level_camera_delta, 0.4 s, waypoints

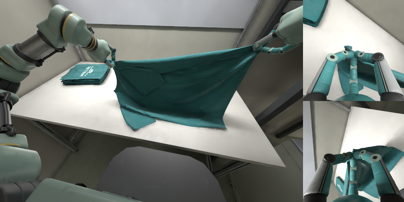R 408 118 405, 14 70 70, -33 70 -64, 2, tips 0 -10 143, 8 3 143, -8 4 143. L -206 218 523, 14 71 69, 60 -61 51, 1, tips 0 10 143, 5 -3 142, -7 -4 142. Base. Camera 492, 0 70 72, 100 0 0

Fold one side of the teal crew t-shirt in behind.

R495500472500500500522t500523485i471484475m529484475 L495500472500500500523t500477484i474516476m528515475 B525500500
